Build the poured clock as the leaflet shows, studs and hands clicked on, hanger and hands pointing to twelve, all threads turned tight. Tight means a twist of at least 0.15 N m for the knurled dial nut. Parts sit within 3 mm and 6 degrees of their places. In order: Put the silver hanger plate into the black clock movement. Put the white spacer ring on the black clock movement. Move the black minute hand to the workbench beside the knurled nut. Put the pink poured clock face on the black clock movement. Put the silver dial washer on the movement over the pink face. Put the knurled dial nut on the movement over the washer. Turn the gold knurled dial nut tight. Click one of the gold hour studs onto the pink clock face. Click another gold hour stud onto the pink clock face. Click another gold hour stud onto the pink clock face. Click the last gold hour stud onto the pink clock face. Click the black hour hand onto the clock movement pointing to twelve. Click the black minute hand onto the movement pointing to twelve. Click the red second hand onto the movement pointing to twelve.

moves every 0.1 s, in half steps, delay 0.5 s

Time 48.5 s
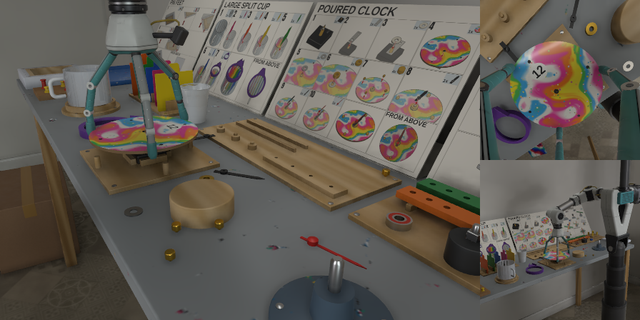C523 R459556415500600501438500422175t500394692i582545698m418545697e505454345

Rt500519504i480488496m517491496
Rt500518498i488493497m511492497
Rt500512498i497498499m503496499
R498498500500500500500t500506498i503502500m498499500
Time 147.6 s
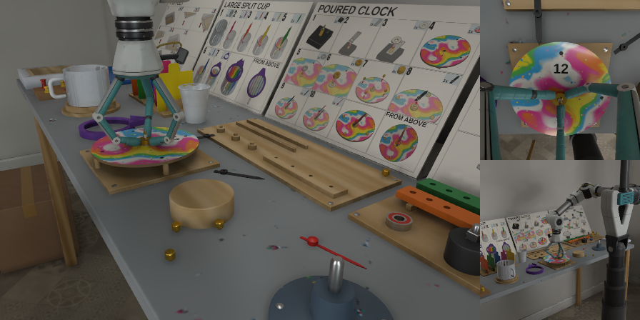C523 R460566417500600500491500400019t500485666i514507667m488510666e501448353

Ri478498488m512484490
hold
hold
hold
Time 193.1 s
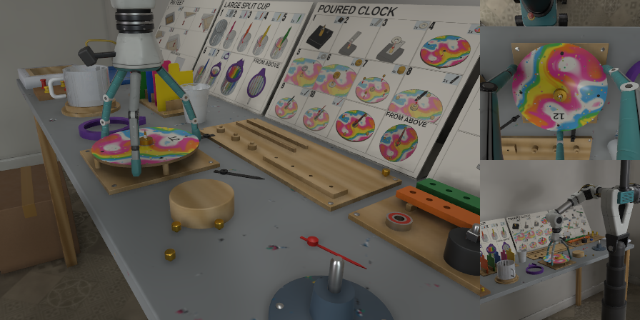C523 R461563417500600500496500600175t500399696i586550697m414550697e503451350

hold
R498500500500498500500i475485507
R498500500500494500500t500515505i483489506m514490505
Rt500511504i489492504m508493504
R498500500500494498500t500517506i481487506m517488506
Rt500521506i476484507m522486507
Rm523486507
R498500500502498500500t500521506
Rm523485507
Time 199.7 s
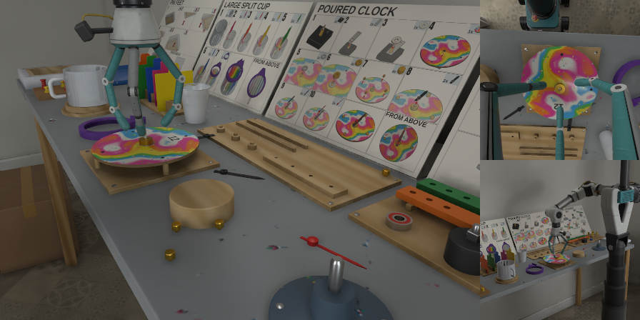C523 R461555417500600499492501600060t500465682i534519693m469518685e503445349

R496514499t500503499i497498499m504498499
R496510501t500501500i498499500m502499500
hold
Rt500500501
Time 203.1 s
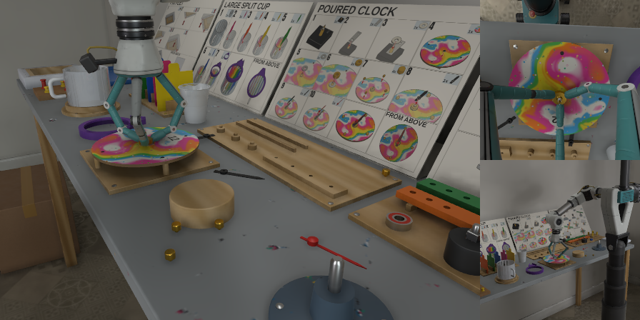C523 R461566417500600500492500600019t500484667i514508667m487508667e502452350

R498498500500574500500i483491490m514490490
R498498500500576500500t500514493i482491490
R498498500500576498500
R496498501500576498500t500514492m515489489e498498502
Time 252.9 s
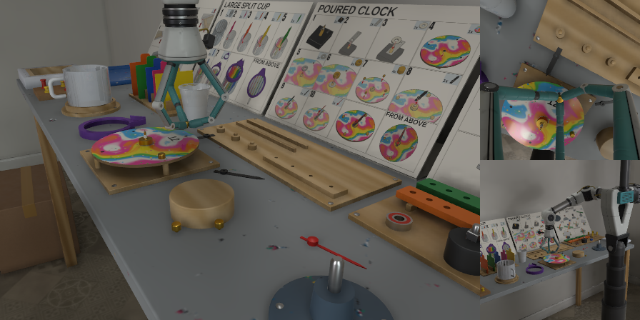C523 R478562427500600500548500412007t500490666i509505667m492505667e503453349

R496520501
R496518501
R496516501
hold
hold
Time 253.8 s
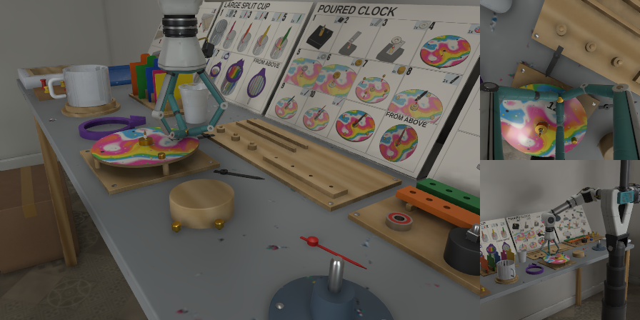C523 R477566427500600500548500412007t500490666i509505667m492505667e502456350

hold
R500500500
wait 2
Rt500504498i494497497m506497496
Rt500501499i498499499m502499499
Rt500499500i501500500m500500501
Rt500499500i501501500m499500500
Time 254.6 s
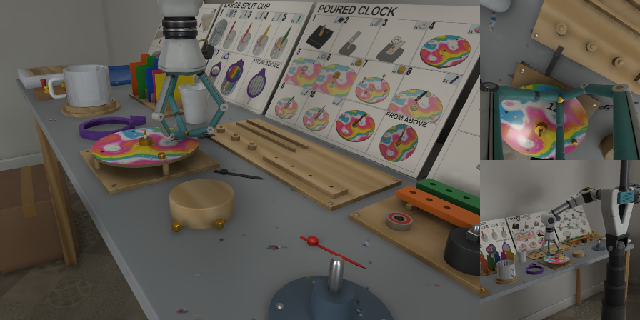C523 R478566427500600500548500412007t500490666i509505667m492505667e502456350

Rt500498500i502501500m499501500
Rt500498500i502501500m498501500
Rt500497500i503502500m498502500
Rt500497500m497502500
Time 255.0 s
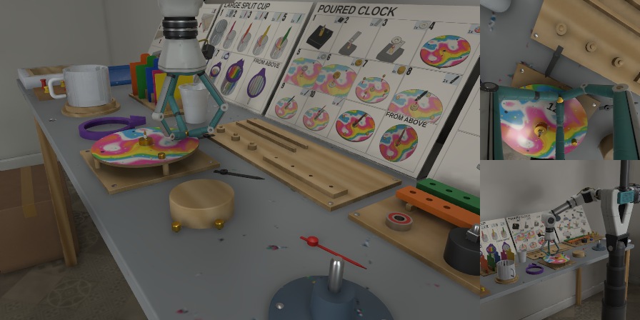C523 R478566427500600500548500412008t500489666i509505667m491505667e502456350

Ri502501500
R496498501t500498501i502501501
R496494501
R496488501
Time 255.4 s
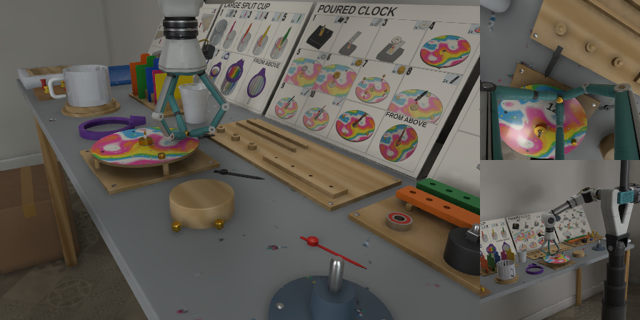C523 R478566427500600500548500412013t500487666i511506667m489506667e502456350

R496482501m501500501
R498480500t500501500m500500501
R498482500
Rt500500501
Rm499500500
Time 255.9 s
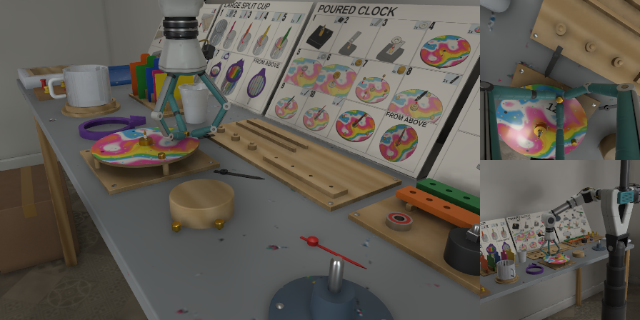C523 R478566427500600500548500412019t500484666i514508667m487508667e502456350

hold
hold
Rt500503500i498499500m503499500
Rt500505500i496498500m504498500
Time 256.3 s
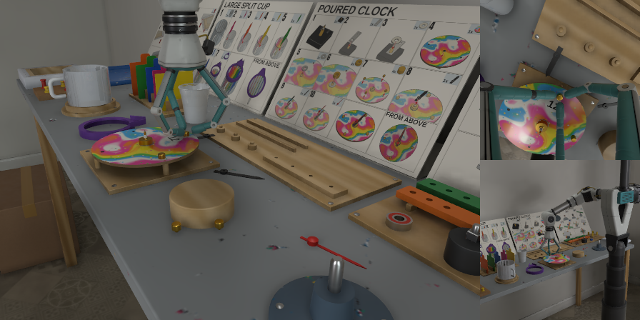C523 R478564427500600500548500412018t500485666i514508667m487508667e502455349

Rt500505500i496498500m504498500
R496498501t500505500i496498500m504497500
Rt500505500i496498500m504497500
Rt500505500i496497500m504498500
Rt500505500i496497500m505498500
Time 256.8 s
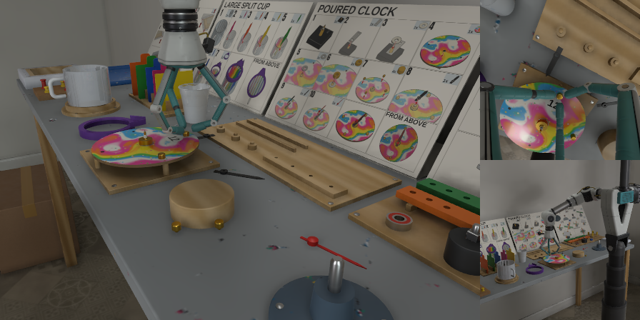C523 R478563427500600500548500412016t500486667i513507667m488507668e503455349

Ri496497500m504498500
Rt500502499i498499499m502498499
Rt500504497i496498497m504497497
hold
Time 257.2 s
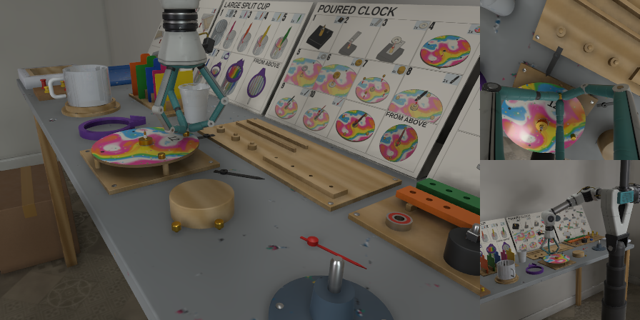C523 R478563427500600500548500412005t500492667i508505667m492504668e502455349

R498502500
R498506500
R498510500t500503499
R498510500
R498514500t500505497i494496496m506496496
R498518500t500507496i491494495m509494494
R498520498
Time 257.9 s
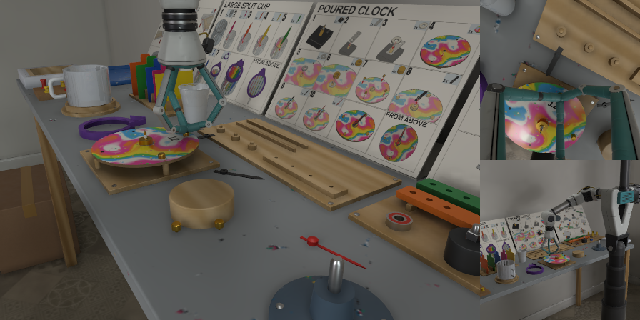C523 R478564427500600500548500412000t500496667i505503667m495503668e502455350

R500522498
hold
R500520498
R500500500
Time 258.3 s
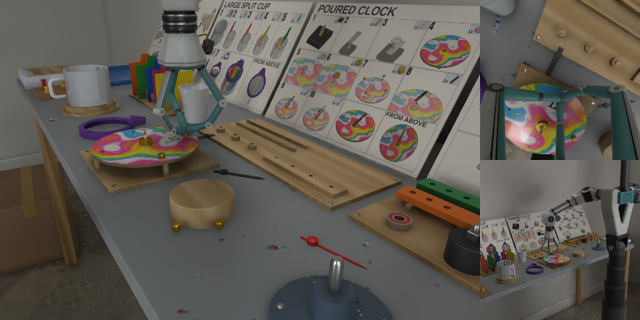C523 R477564427500600500548500412000t500497666i505504666m495504667e502455350

hold
hold
R498500500
hold
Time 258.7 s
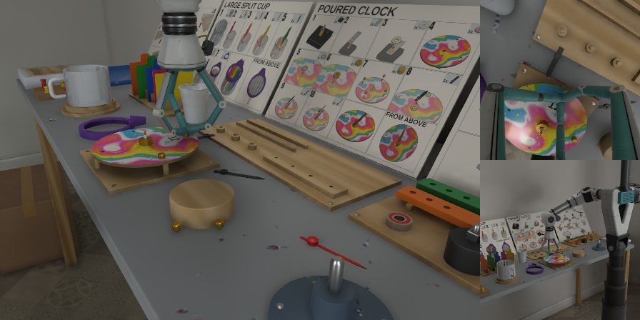C523 R477565427500600501548501412000t500497665i505504666m495504666e502456350

Rt500507497
R501492494
R504476485
R505458471
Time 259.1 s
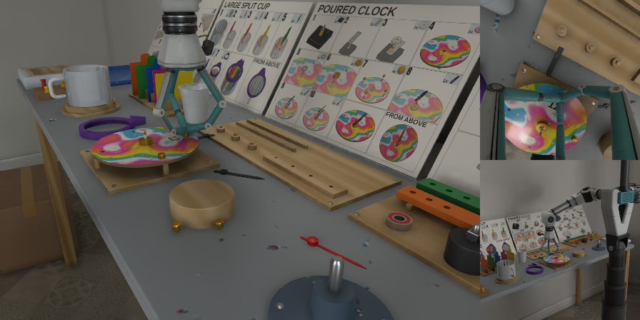C523 R477564427500600500548500412000t500497666i505503667m495504667e502456350

R509444458
R510444452
R511452454
R506466464
R503480479
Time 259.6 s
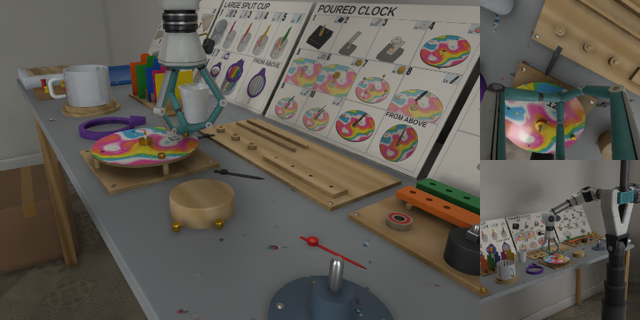C523 R478562425500600500548500412000t500496667i505503667m495503667e504454348

Rt500505497i494496496m507495496
Rt500502499i498498499m503498499
Ri498499499
Rt500502499
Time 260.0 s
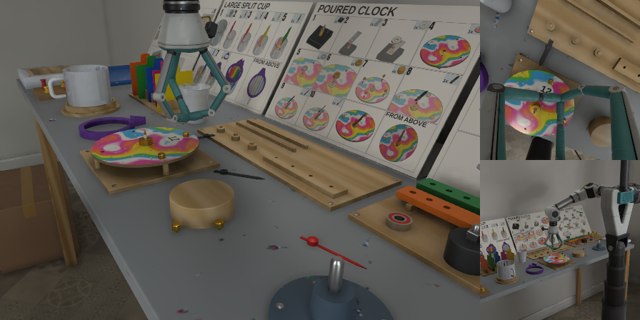C523 R480555418500600501548500412000t500496667i505503667m495503667e508448341

Rm503498498
Rt500499504i495497501m501499502
Rt500524513i496500518m505497517
Rt500548516i494501535m507495534
Rt500567503i491500534m504496535
Rt500568483i491495519m506492519
Rm504497506
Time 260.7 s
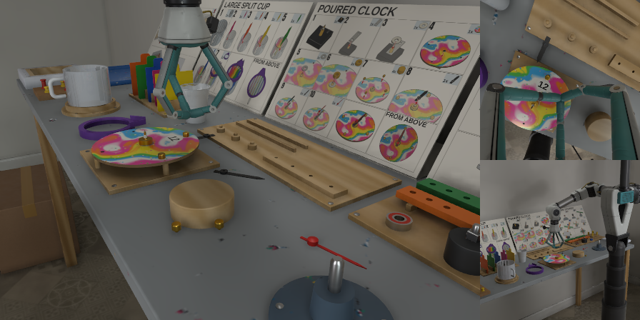C523 R480553417500600500548500412000t500495668i505504668m495504668e509447340

Rt500514492i496499501m504498501
Rt500502499i497498498m503500499
Rt500482513i495495489m508498489
Rt500453523i501495468m497505465
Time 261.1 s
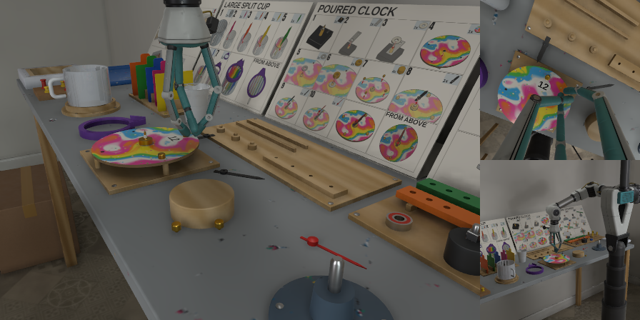C523 R480554417500600500548500412035t500555684i503509709m494503710e509447340

Rt500437521i511500450m493508446
Rt500449511i515503448m485514456
Ri511503467m489511478
Rt500481505m498506490
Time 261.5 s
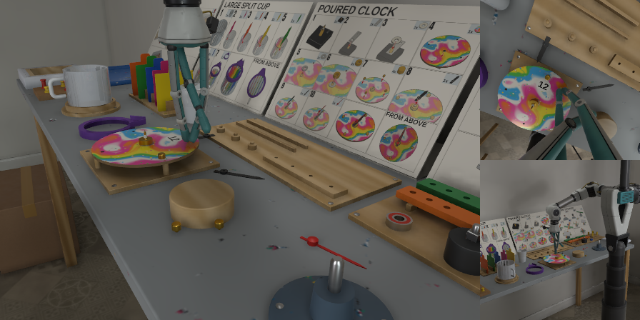C523 R480554417500600500548500412046t500576675i500509711m497499712e509447340

Rt500494500i502500497m496502494
Rm498501494
R502496486507506495500m499501496
R506492461518516487500m500500499
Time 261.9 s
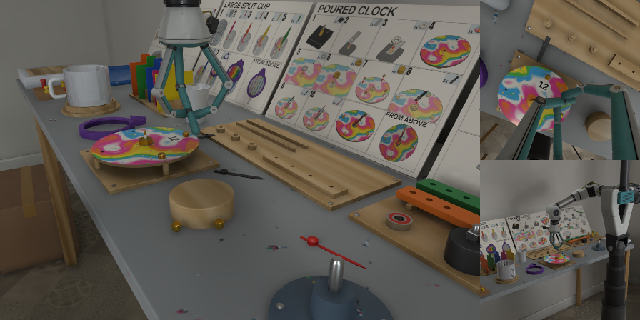C523 R480554417500600500548500412011t500511698i511508653m490505656e509447340

R512490425535532478500
R518490392550550473500
R519492371558566480500
R521494361558580492500
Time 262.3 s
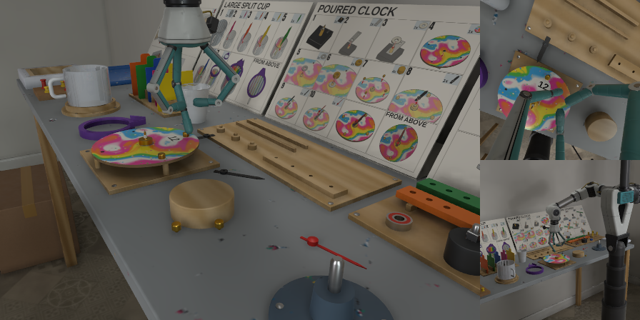C523 R480554417500600500548500412009t500500699i513508646m486508646e509447340

R525494358548590508500
R529496359536596520500e528536315
R536496362517600532500e514528325
R538500364497598541500e501514346
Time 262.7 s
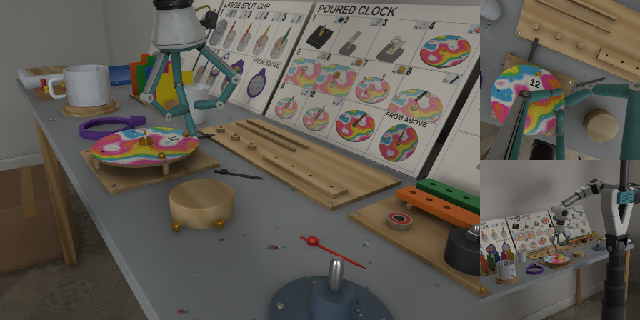C523 R484553407513598517533512406009t500500699i513508646m486508646e515439325

R540506374477592546500
R538514388459582547500
R530526414456564542500
R519536444463542533500
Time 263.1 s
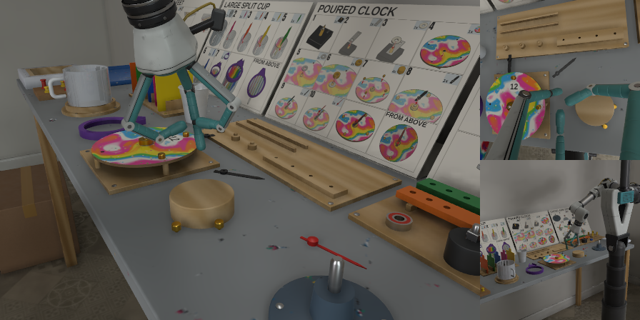C523 R489552386522592533488536407009t500500699i513508646m486508646e520444297

R509534468477524520500
R502524486487510510500
hold
R498504498
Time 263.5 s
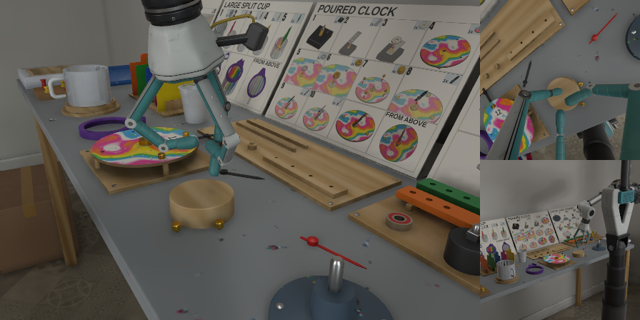C523 R495554366511598514439518422009t500500699i513508646m486508646e520445283

hold
hold
hold
R498504500
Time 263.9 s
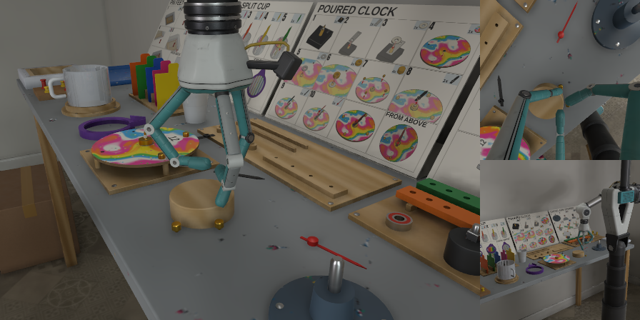C523 R496559359500600500428501431009t500500699i513508646m486508646e520448284

R496512501
R496518501
R496518501
R498514500
R496510501
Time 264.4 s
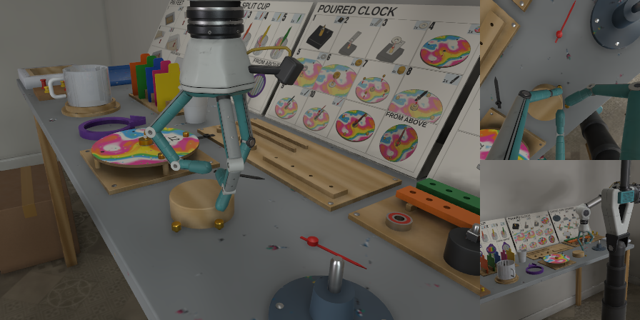C523 R496559359500600500428500431009t500500699i513508646m486508646e520448284

R496506501
hold
R498500498
R501498496
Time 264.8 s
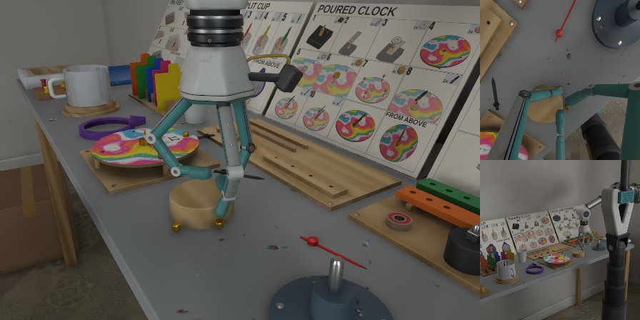C523 R496562359500600500428500431009t500500699i513508646m486508646e520449284

R501498494t500501501
R503498493
R501500494
R503500493
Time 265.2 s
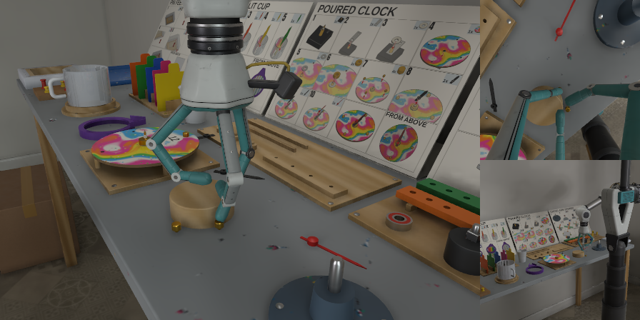C523 R496563359500600500428500431009t500500699i513508646m486508646e520450285

R503500493t500498500
hold
R501498496t500497501
R499496496
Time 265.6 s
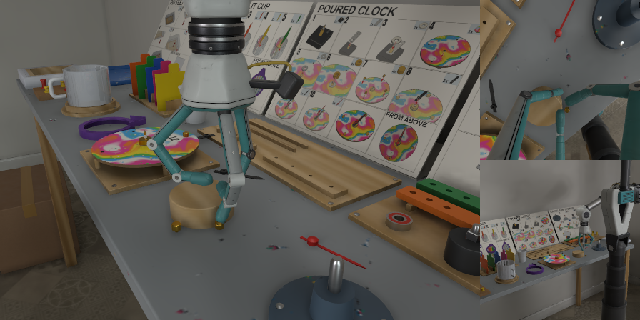C523 R496563358500600500428500431010t500501700i513508646m486508646e520450284

R498492498
R498488498
R498480500t500501499
R498472500
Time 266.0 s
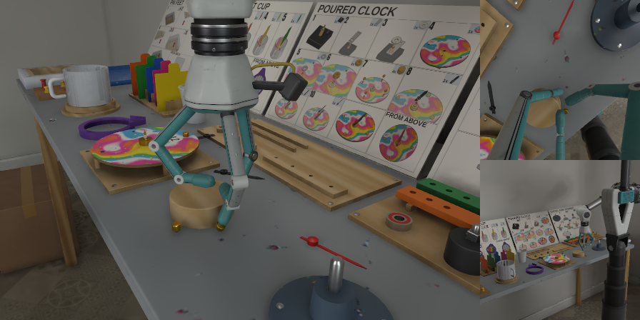C523 R497563357500600500428500431009t500500699i513508646m486508646e520450282

R498466500
R496462501e499478492
R498464500
R496468501
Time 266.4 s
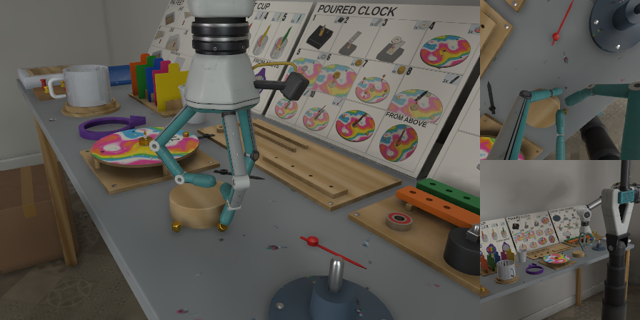C523 R497562357500600500428500431009t500499700i513508646m486508646e520449282

hold
R498486500
hold
hold
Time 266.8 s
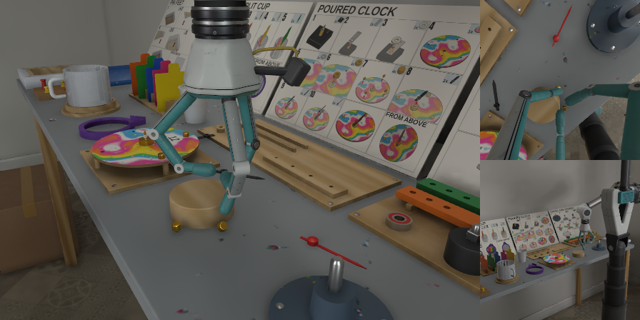C523 R498558357500600500428500431009t500500699i513508646m486508646e519446281

hold
hold
Rt500495502i502500505m498501505
Rt500472507i513507527m487507527
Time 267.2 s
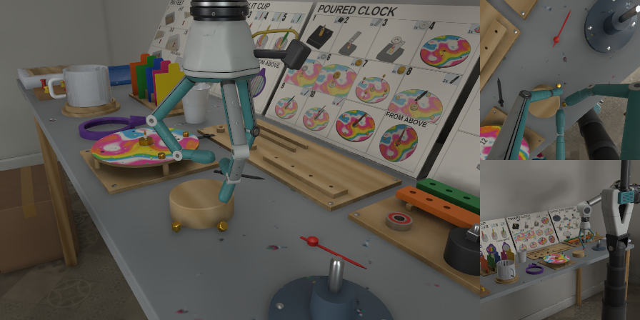C523 R497555357500600500428500431009t500500699i513508646m486508646e519445280

Rt500452508i539522548m462522548
Rt500423499i555532542m446531542
Ri545526521m455526521
R496498501t500462492
Ri511507500m488507500
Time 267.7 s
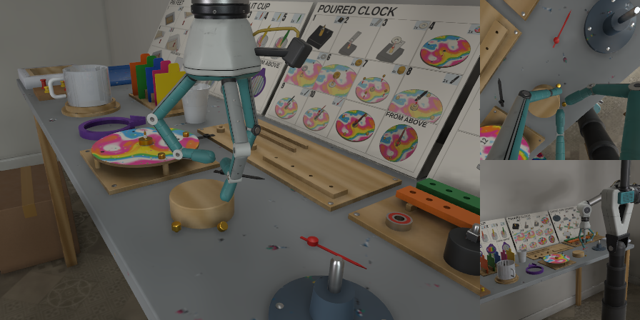C523 R498554357500600500428500431023t500489703i518510658m482511658e519445280

Ri506504499
Rm496502499
R498500500500498500500t500505500i495497500m506497500
R498502500500494500500t500511500i490494500m510494500
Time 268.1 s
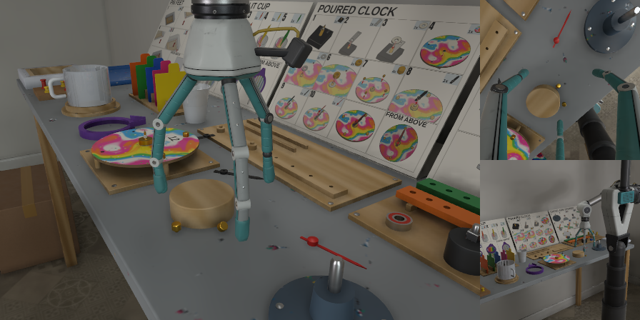C523 R498554357500600500428500431166t500410702i577544701m423545700e519445280

R498504502500490500500t500511500i491495500m509494500
R496506503500488500500t500511499i492495499m509495499
R496506503500486498500t500511499i492495499m509495499
R496504501500486498500t500511500i491495500m509495500
R498504500500486500500t500513500i490494500m511494500
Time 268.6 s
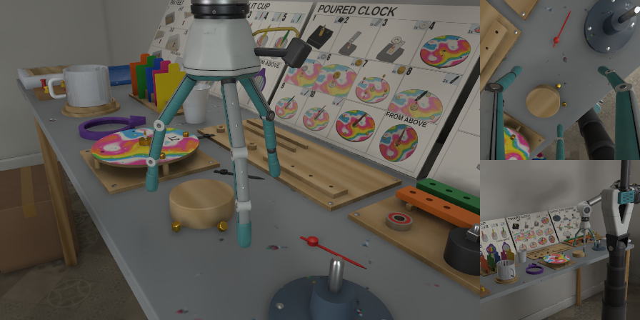C523 R497555357500600500428500430170t500408700i579546700m421546700e519445280

R498504500500486500500t500513500i490494500m511494500
R498504500500486500500t500512500i490494500m510494500
R496504503500486500500t500513500i490494500m510494500
R496504503500486500500t500512500i490494500m511494500
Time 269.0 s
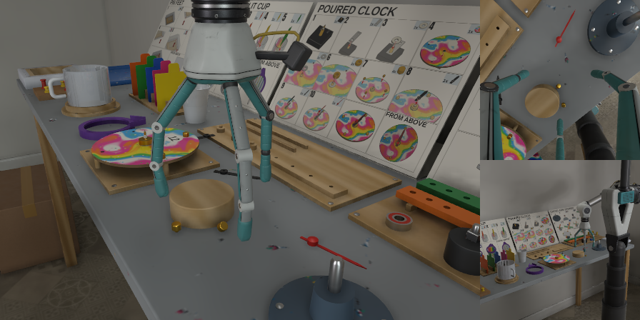C523 R498556357500600500432500427143t500423699i567539700m433539699e519445280

R496504503500486500500t500512500i490494500m510494500
R496504501500486500500t500512500i490494500m510494500
R498504500500486500500t500512500i490494500m510494500
R498506500500486500500t500512500i490494500m510494500
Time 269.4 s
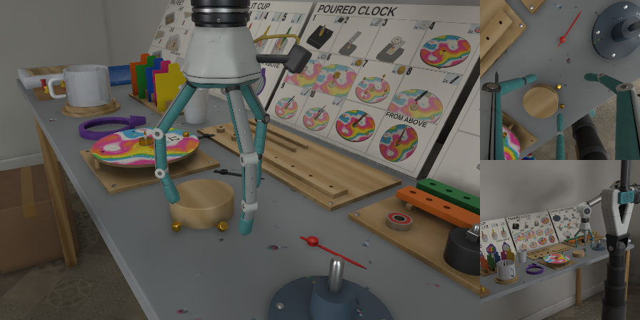C523 R498557357500600500438500421108t500441699i553531700m448530699e520446281

R498506502500486500500t500512500i489494500m510494500
R496508503500486500500t500512500i489494500m510494500
R496508503t500512500i489494500m510494500
R496510501t500505500i489494500m510494500
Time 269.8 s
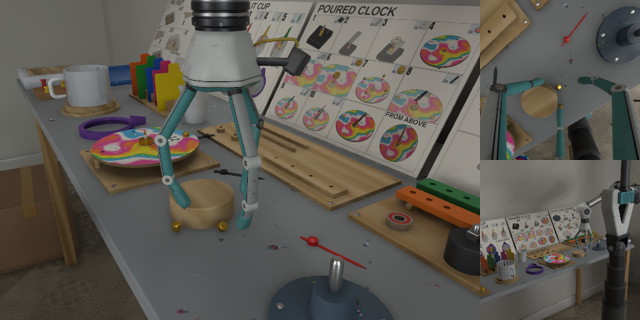C523 R498558357500600500444500417075t500459699i540523700m462522699e520446281

R498512500t500504500i495497500m504498500
R498512500i496498500m504498500
R498512500t500505499i495497498m505497498
R498508500t500501500i498499500m502499500
